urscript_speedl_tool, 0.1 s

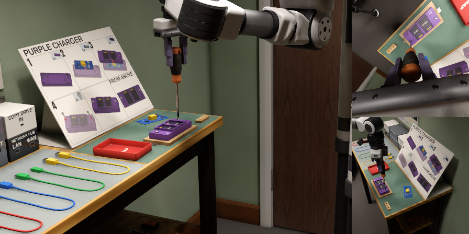R -13 318 1607, 0 100 1, -85 0 -53, 33. Camera 518, -1 29 96, 100 5 0

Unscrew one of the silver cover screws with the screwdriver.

speedl(in_tool([-0.003, -0.004, 0.028, -0.01, 0.00, -1.00]), a=5)
rq_move(200)
